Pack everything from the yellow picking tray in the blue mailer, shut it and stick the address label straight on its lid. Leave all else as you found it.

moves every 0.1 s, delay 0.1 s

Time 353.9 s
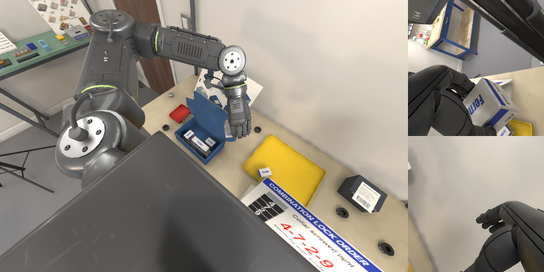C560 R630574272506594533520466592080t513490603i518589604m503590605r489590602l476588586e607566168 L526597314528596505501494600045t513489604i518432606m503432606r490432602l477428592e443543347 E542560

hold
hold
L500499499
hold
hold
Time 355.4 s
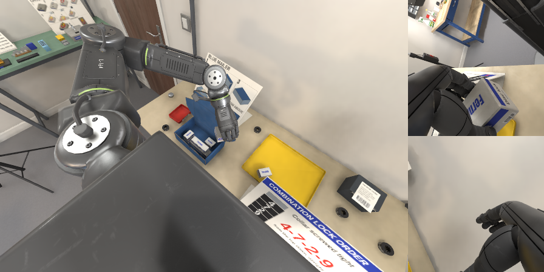C560 R630573272507594533520466592080t513490603i518589604m503590605r489590602l476588586e608565168 L518615319525597508478497597045t513489604i518432606m503432606r490432602l477428592e433551342 E542560

L483555525499479502500
L486555528498479502500
L488555530498479501500
L489554530499479501500t500476495i499515497m501508498r499504499l500501500
L490553530499479501500
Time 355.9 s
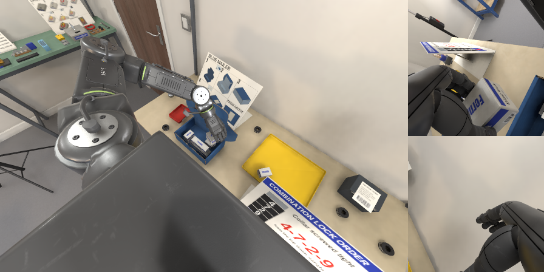C560 R630573272507594533520466592080t513490603i518589604m503590605r489590602l476588586e608565168 L512639330519597512449499586045t513489604i518432606m503432606r490432602l477428592e431558341 E542560

L491546527500482501500
L493537522500485501500
L496523514
L498510506500495500500
hold
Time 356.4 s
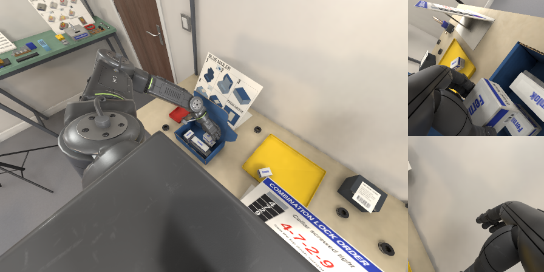C560 R630573272507594533520466592080t513490603i518589604m503590605r489590602l476588586e608565167 L509656340515598514432499573044t513490604i518433605m504433605r489433602l477429592e433564341 E542560

hold
L500498499
hold
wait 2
L500498499
hold
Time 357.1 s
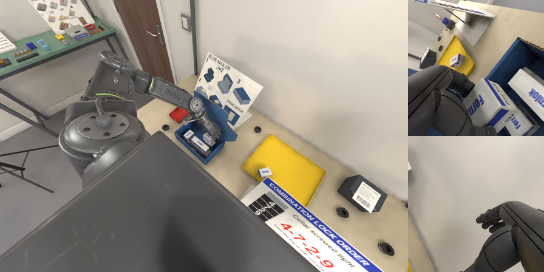C560 R630573272507594533520466592080t513490603i518589604m503590605r489590602l476588586e608565168 L509656340515598515431499572044t513490604i518433605m504433605r489433602l477429592e433564341 E542560

hold
L500504499e506501502
L500511499
L499521499501501500500
L499527498
L499526499
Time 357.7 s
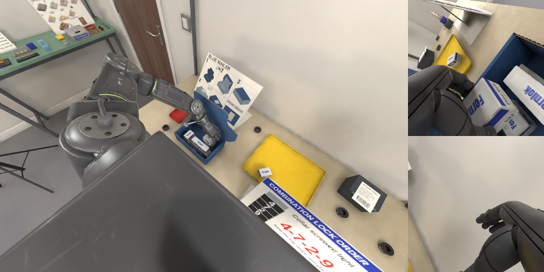C560 R630574272507594533520466592080t513490603i518589604m503590605r489590602l476588586e608565168 L509662340515598515431499573044t513490604i518433605m504433605r489433602l477429592e436568341 E542560

L499521499500500500500
L499514499t499475496i499514498m500507499r501504499
L500509499
hold
L499501499
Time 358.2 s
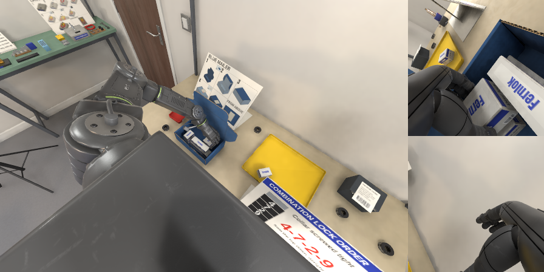C560 R630573272507594533520466592080t513490603i518589604m503590605r489590602l476588586e608565167 L509669340515598515431499573045t513490605i517433605m504433605r490433601l477429592e439572340 E542560

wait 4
L500499499t500481497i500511499m501505499r500503500
Lt500493500i500504500m500502500r500501500
Lt500501500i500499500m500499500r500499500
Lt500501500i500499500m500499500r500499500l500498500
Lt500501500i500498500m500498500r500498500l501500500
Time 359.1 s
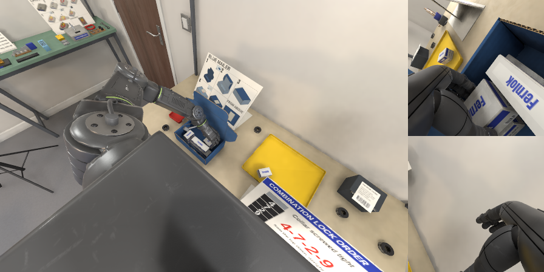C560 R630573272507594533520466592080t513490603i518589604m503590605r489590602l476588586e608565167 L509670340515598515431499573048t513492605i518431606m504431606r490432602l477428592e439573340 E542560

Lt500501500i500498500m500497500r500497500l500497500
Lt500505500i500495500m500495500r500495500l500495499
Lt500504500i500496500l499496499
Lt500502500l500499500
Lt500499500
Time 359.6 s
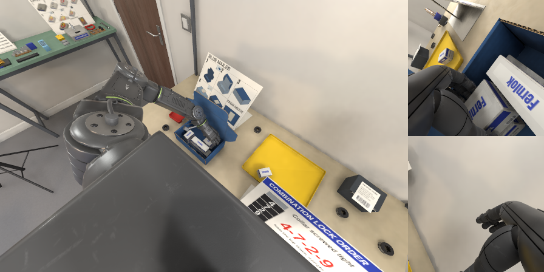C560 R630574272507594533520466592080t513490603i518589604m503590605r489590602l476588586e608566168 L509669340515598515431499573057t513496605i518427606m504426606r489427602l477423591e439573340 E542560

L499498499
L499488499l500501500
L499476499e494483503
L500462495e490474504
L501454489500502500500
L504452475500505500500
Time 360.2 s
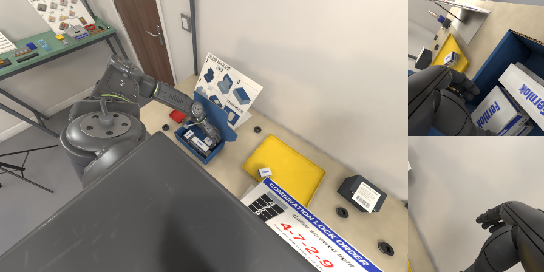C560 R630573272507594533520466592080t513490603i518589604m503590605r489590602l476588586e608566168 L509659339515598515432499573056t513495605i518427606m504426606r489427602l478427592e436565341 E542560

L507454461500508500500l499497499
L511458450499510500500
L514462446499511500500
L522469446499512500500e520489509
L531477448499513500500e538494514
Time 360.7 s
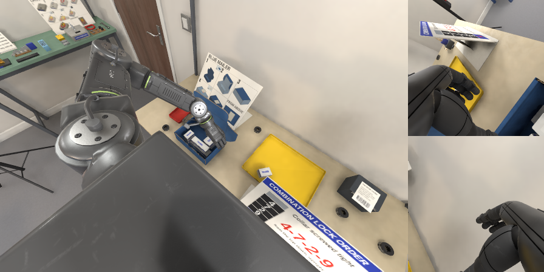C560 R630573272507594533520466592080t513490603i518589604m503590605r489590602l476588586e608566168 L515642320516598513442499582056t513495605i518427606m504426606r489427602l478427592e435557343 E542560

L543490456499514500500e555501517
L551502464499513500500e567508514
L556513473500512499500e572514509
L558519480500511499500
L559523484500511499500
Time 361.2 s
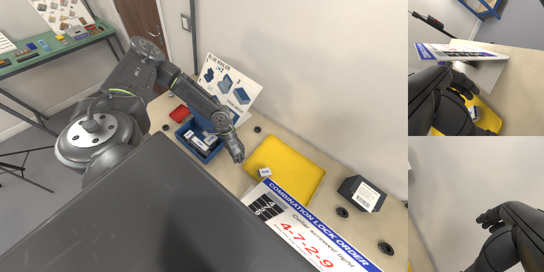C560 R630574272507594533520466592080t513490603i518589604m503590605r489590602l476588586e608566168 L535643306518598509459499591056t513495605i518427606m504426606r489427602l478427592e461560348 E542560

L559524485500511499500
L560524486500511499500
L560525486500510499500
L560525487500510499500e558532470
L558525487500510498500e556531465
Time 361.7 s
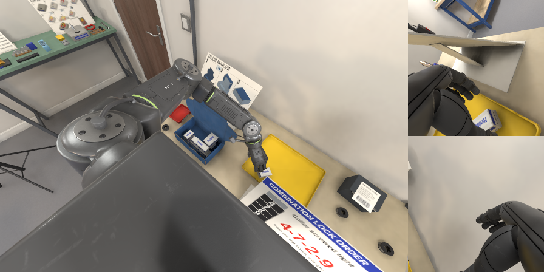C560 R630573272507594533520466592080t513490603i518589604m503590605r489590602l476588586e608565168 L561653300519598506474499597056t513495605i518427606m504426606r489427602l478427592e488574340 E542560

L551521489500509498500e550526464
L541517491500507498500
L525510494500504499500
L511505497500502499500
hold
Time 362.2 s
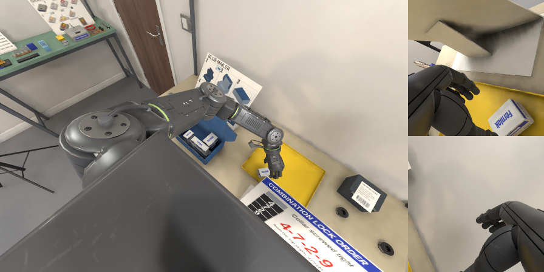C560 R629574272506594533520466592080t513490603i518589604m503590605r489590602l476588586e607565168 L577660296520598503484500599056t513495605i518427606m504426606r489427602l478427592e502582328 E542560

hold
hold
hold
hold
hold
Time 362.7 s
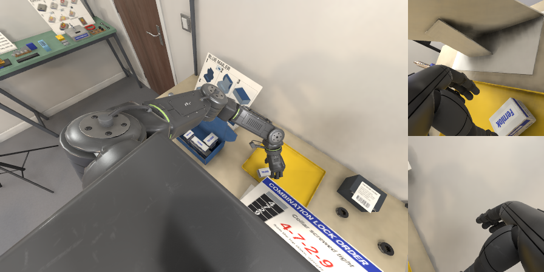C560 R629574272506594533520466592080t513490603i518589604m503590605r489590602l476588586e608565168 L577660296520598503484500599056t513495605i518427606m504426606r489427602l478427592e503582328 E542560

L498500501
hold
hold
hold
hold
L498507500
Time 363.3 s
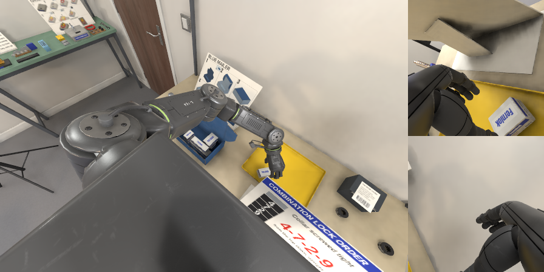C560 R629574272506594533520466592080t513490603i518589604m503590605r489590602l476588586e608565168 L577661296520598503484500599056t513495605i518427606m504426606r489427602l478427592e503582328 E542560

L498515501
L498526501
L498532501
L498533501
L498530500
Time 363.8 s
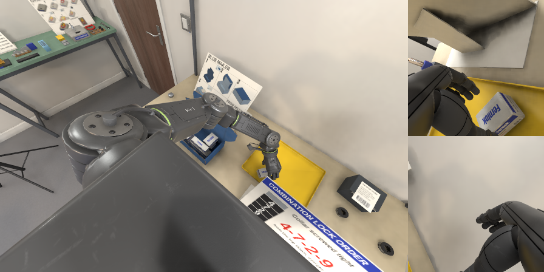C560 R629574272507594533520466592080t513490603i518589604m503590605r489590602l476588586e608565168 L577671297520598503484500599056t513495605i518427606m504426606r489427602l478427592e504589322 E542560

L498523500
L498516499
L498509499
hold
hold
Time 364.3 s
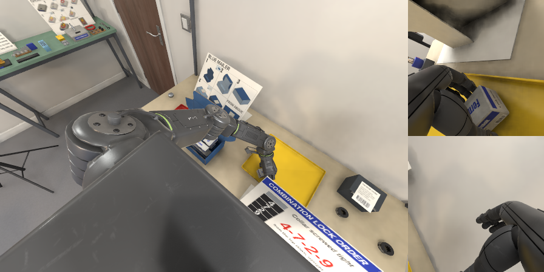C560 R629574272507594533520466592080t513490603i518589604m503590605r489590602l476588586e607565168 L577678297520598503484500599056t513495605i518427606m504426606r489427602l478427592e505594317 E542560

hold
hold
Lt500498500i500504500m500505500r500506500l499502499
hold
Li500504500m500505500
Lt500498500i500504500m500505500r500505500l500504500
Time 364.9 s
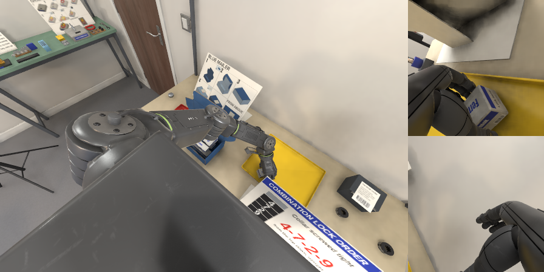C560 R629574272506594533520466592080t513490603i518589604m503590605r489590602l476588586e607565168 L577678297520598503484500599051t513494605i518430606m504431606r489432602l477430591e505594316 E542560

Li500504500m500506500r500505500l500506500
Lt500498500i500505500m500506500r500505500l500506500
Lt500498500i500505500m500506500r500504500l500505500
Lt500497500i500506500m500506500r500504500l500505500
Li500506500m500506500r500504500l500505500
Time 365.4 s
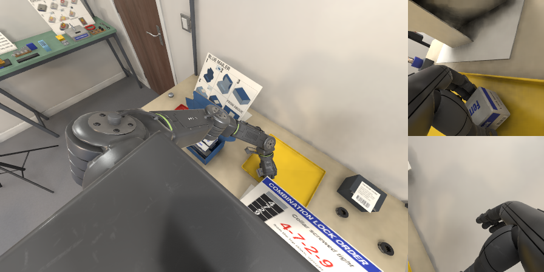C560 R629574272506594533520466592080t513490603i518589604m503590605r489590602l476588586e608565168 L577678297520598503484500599039t513491605i518439606m504440606r490440602l477439592e505594316 E542560

Lt500496500i500506500r500504500l500505500
Lt499501499i500506499m500500499r500504500l500505500
L499499500t500494499i500503499m500503499r500506500l500505500
Lt500486498i500505498m500504498
Lt501478497i500507498m500506498r500501500
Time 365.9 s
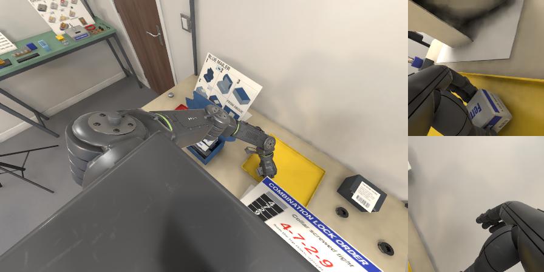C560 R629574272506594533520466592080t513490603i518589604m503590605r489590602l476588586e607565168 L577678297520598503484500599036t513491604i518442605m504443605r489444602l477446592e506594316 E542560

Lt501480497r500502499
Lt500479497i500510498m500507498l500502500
hold
Ll500501500
L498498500
hold
L498492500
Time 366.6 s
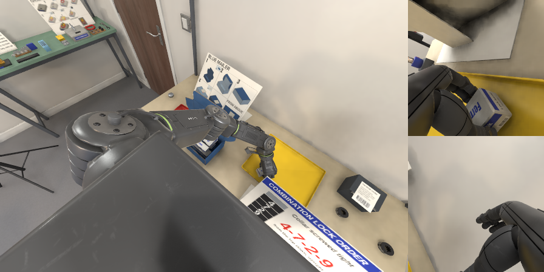C560 R629574272506594533520466592080t513490603i518589604m503590605r489590602l476588586e607565168 L577678297520598503484500599035t514490605i518442605m504443605r489444602l477447592e505594317 E542560

L498481500e498487514
L497467500e494478524
L494455501e490470531
L485450504500499500500e481466537
L470450507501497499500e469463542
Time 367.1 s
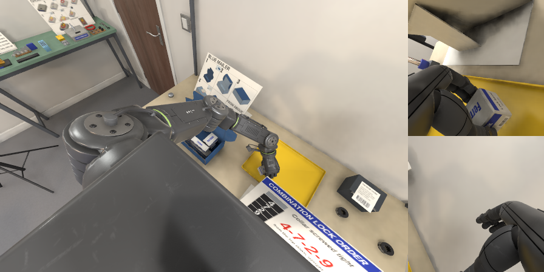C560 R629574272506594533520466592080t513490603i518589604m503590605r489590602l476588586e607565168 L576667297521598504483500599035t514490605i518442605m504443605r489444602l477447592e502584327 E542560

L456456510501495499500e457462543
L445462512501494499500
L438466514501494499500t499480497l501501500
L436469514502493499500
L436474517501493499500e438470520
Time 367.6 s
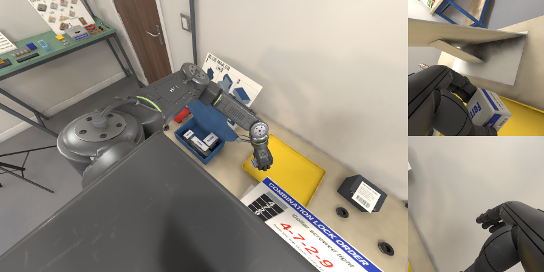C560 R629573272506594534520466592080t513490603i518589604m503590605r489590602l476588586e608565167 L557650302522597508476497597035t514490605i518442605m504443605r489444602l477447592e480568344 E542560

L435480520500492500500e434474514
L436487525499491501500
L437496530498489501500
L440503536497488502500
L443509540497487502500
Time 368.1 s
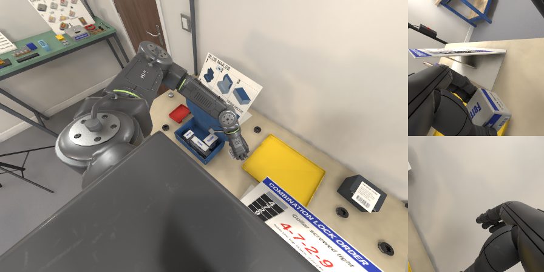C560 R630573272506594534520466592080t513490603i518589604m503590605r489590602l476588586e608565168 L531644313522597511463498593035t514490605i518442605m504443605r489444602l477447592e451561347 E542560

L447512545498487502500e448498487
L452514548499487501500e458499487
L456515551499487501500e466499487
L458516552500487501500e472501488
L459516552500486500500t498480497r501503499l499500500e478502489
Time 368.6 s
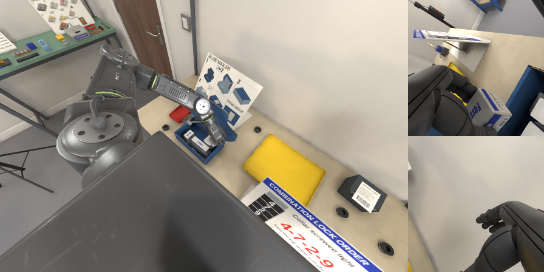C560 R630573272507594533520466592080t513490603i518589604m503590605r489590602l476588586e608565168 L511649333518598511446500584035t514490605i518442605m504443605r489444602l477447592e433561341 E542560

L458517552500486500500e483503491
L461515548500487500500
L466513542501489501500
L476509530501492501500i499509498r500502499l501501500
L486505517
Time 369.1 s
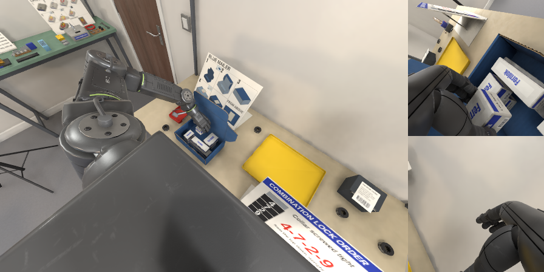C560 R630573272507594533520466592080t513490603i518589604m503590605r489590602l476588586e608566168 L495656353515598514431500573035t513490605i518443605m504443605r490444602l477447592e428563338 E542560

hold
hold
hold
hold
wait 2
L500499498
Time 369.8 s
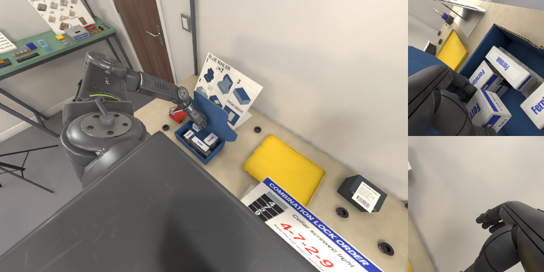C560 R630573272507594533520466592080t513490603i518589604m503590605r489590602l476588586e608566168 L493657356514598515429499571035t512490605i517442605m504443605r490443602l477447592e427563338 E542560

Lt500479497l500501500
L500499498
hold
hold
L501505497500501500500
L501512496500502500500
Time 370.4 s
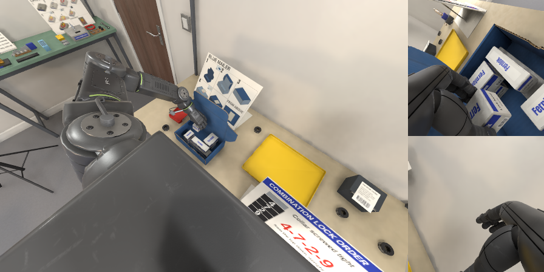C560 R630573272507594533520466592080t513490603i518589604m503590605r489590602l476588586e608566168 L493657356514598515430499571035t513490605i517442606m504443605r490443602l477448592e427563338 E542560

L501522496
L501531497
L500536498
L500537499
L500531499t501480497
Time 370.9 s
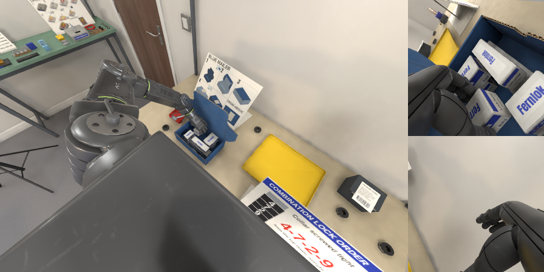C560 R630573272507594533520466592080t513490603i518589604m503590605r489590602l476588586e608566168 L493670355515598514431500572035t513490605i517442606m504443605r490443602l477448592e433572338 E542560

L500524499
L499516499
L499511499
L499506499
hold
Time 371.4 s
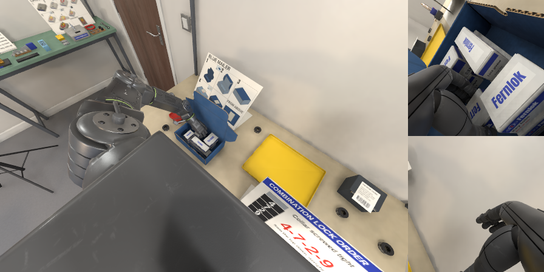C560 R630573272507594533520466592080t513490603i518589604m503590605r489590602l476588586e608565168 L493678355514598514431500572035t513490605i517442606m504443605r490443602l477448592e437577338 E542560

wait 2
Lt500484498i500507498m500505498r500501500
Lt500495500i500503500m500502500
Lt500501500i500499500m500499500r500499500l500499500
Lt500501500i500499500m500499500r500499500l500498500
Lt500501500i500498500m500498500r500498500l500497500
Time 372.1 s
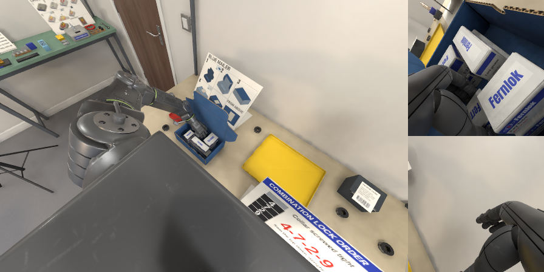C560 R630573272507594533520466592080t513490603i518589604m503590605r489590602l476588586e608566168 L493678355514598515431500572038t513492605i517441606m503442606r490442602l477447592e437577338 E542560

Lt500502500i500498500m500497500r500497500l500497500
Lt500505500i500493500m500493500r500492500l500493500
Lt500503500i500491500m500491500r500490500l500489500
Lt500499500l500486500
Lt499496500l500489500
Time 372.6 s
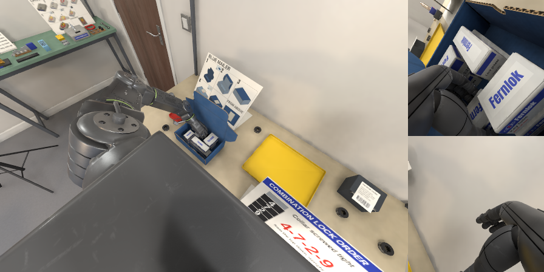C560 R630573272507594533520466592080t513490603i518589604m503590605r489590602l476588586e608566168 L493678355514598515431499572051t513495605i518432606m503432606r489432602l477435592e437577338 E542560

Lt499495500
hold
L500498499
L500489499
L499477499t500498499
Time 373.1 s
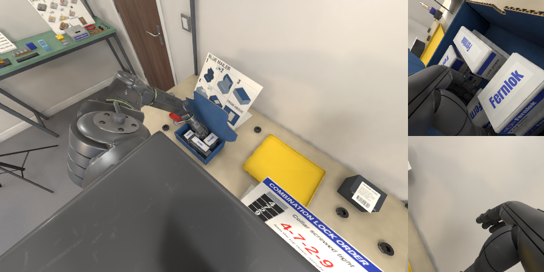C560 R630573272507594533520466592080t513490603i518589604m503590605r489590602l476588586e608566168 L494676355514598515431499572048t512491605i518431606m503431606r489431602l477429592e436577338 E542560

L499463499
L500453498t500499500
L501448494
L504448486499499501500
L510454472498498502500
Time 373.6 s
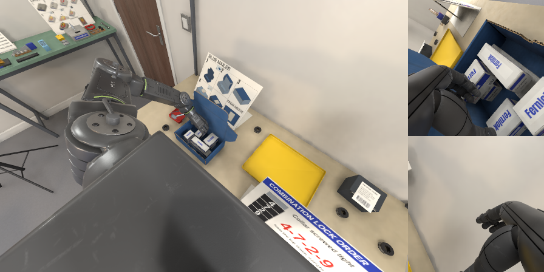C560 R630573272507594533520466592080t513490603i518589604m503590605r489590602l476588586e608566168 L494658354514598515431499572046t513490605i517431606m503431606r489431602l477429592e427565337 E542560

L517461458496497503500
L521466449495497503500
L522469446495497503500
L518474451496497503500
L515479459496498502500
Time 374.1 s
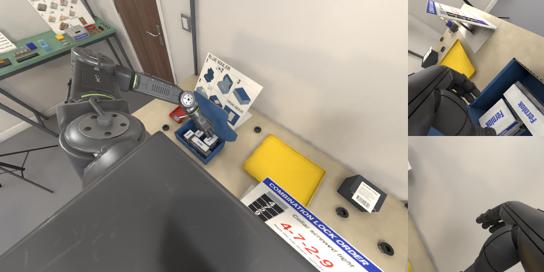C560 R630574272507594533520466592080t513490603i518589604m503590605r489590602l476588586e608566168 L501644334508599511427499569046t513490605i517431606m503431606r489431602l477429592e422559336 E542560

L509486474
hold
hold
hold
hold
hold
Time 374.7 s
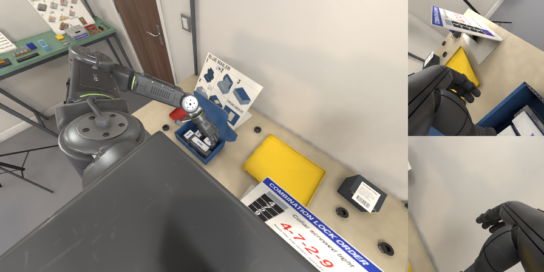C560 R630573272507594533520466592080t513490603i518589604m503590605r489590602l476588586e608566168 L504641328508599508427500568046t513490605i518431606m503431606r489431602l477429592e422558336 E542560

B500502500
B498509499
B496519499
B494528498
B492537498
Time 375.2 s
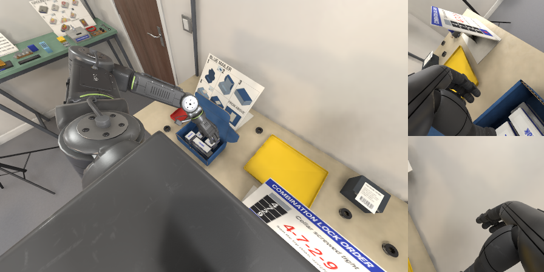C559 R629574273506594534520466592080t513490603i518589604m503590605r489590602l476588586e608566168 L503640328507599508427500568046t513490605i517431606m503431606r489431602l477429592e422558336 E542560

B491545498
B490551497
B489555496
B488559496
B487561497
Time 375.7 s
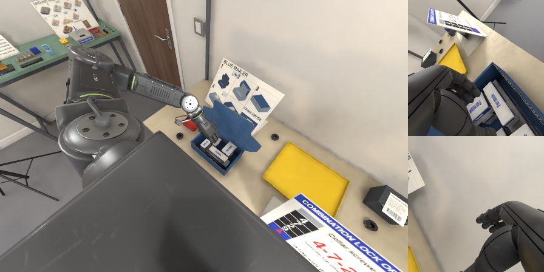C560 R630574272506594533520466592080t513490603i518589604m503590605r489590602l476588586e608566168 L504641328507599508427500568046t513490605i518431606m503431606r489431602l477429592e422558336 E542560

B487561497
B488559497
B489556497
B490552497
B491546497
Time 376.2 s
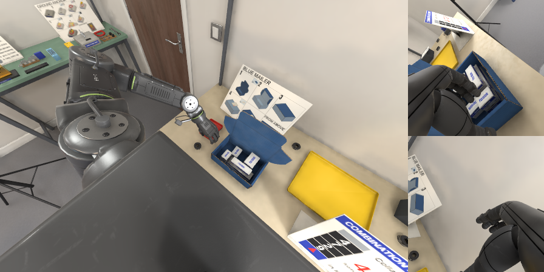C560 R630573272507594533520466592080t513490603i518589604m503590605r489590602l476588586e609566167 L504641328508599508427500568046t513490605i517431606m503431606r489431602l477429592e424558336 E542560

B492538497
B493529498
B495521499
B498511500
hold
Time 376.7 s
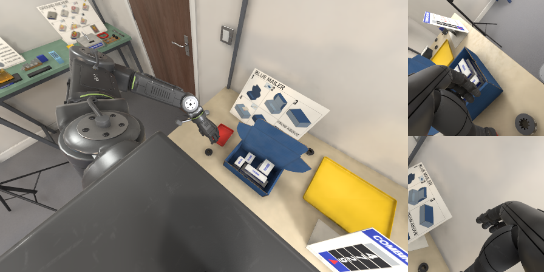C560 R630573272507594533520466592080t513490603i518589604m503590605r489590602l476588586e610566167 L505641328508599508427500568046t513490605i518431606m503431606r489431602l477429592e424558336 E542560

hold
hold
hold
hold
hold
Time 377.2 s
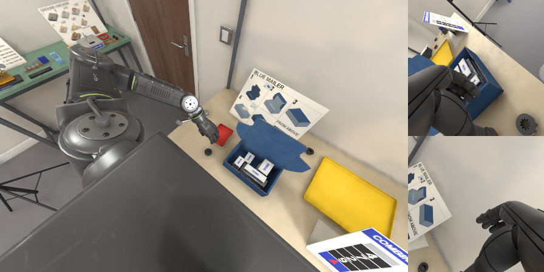C560 R630574272507594533520466592080t513490603i518589604m503590605r489590602l476588586e608566168 L504641328508599508427500568046t513490605i518431606m503431606r489431602l477429592e422558336 E542560

hold
hold
hold
hold
hold
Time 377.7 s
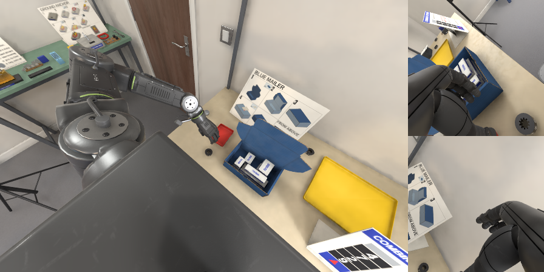C560 R630574272507594533520466592080t513490603i518589604m503590605r489590602l476588586e608566168 L504641328508599508427500568046t513490605i517431606m503431606r489431602l477429592e422558336 E542560

hold
R490505500498495499500t500502501i500498501m500497500r500497500l500498501 L503496501501505499500t500497500i500502500m500504500r500503500l500502500
R482514502497490499500t500508501i500492501m500492500r500492500l500494503 L507494503502510499500t500495500i500504500m500506500r500505500l500504500
R473525503495484498500t500511501i500488501m500488500r500488500l500492504 L513492505502515498500r500505500
R467532504494480498500t500512500i500488500m500488500r500488500 L516492507503519497500t500496500i500505500m500505500r500505500l500503500
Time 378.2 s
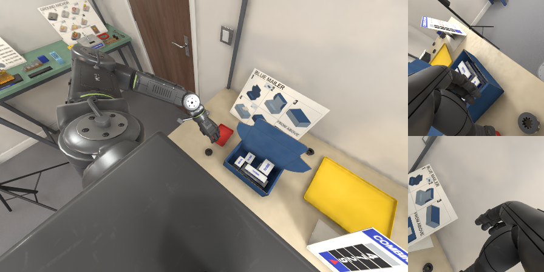C560 R625578273505595531511469594071t513497605i518581606m503582605r490582602l476582589e608567168 L506639329510599509433500575038t513486605i517434606m503436606r489435602l477432592e425559338 E542560

R464536505492477497500t500512500i500489500m500488500r500488500l501494503 L518492508503521497500t500496500i500505500l500503500
R462537505492476498500t500512500i500489500m500488500r500488500l501491502 L518492508504522497500t500495499i500504499m500502499l500504500
R461537505492476497500t500514500i500488500m500488500r500488500l500490502 L518492508504523497500t500499500l500500499
R460537505492477498500t500504500i500499500m500499500r500495500l500491500 L518492508504523497500t500499500i500501500l500502500
R460537505493477497500t501514498i500494499m500497499r500496500l499493499 L519492508503522497500
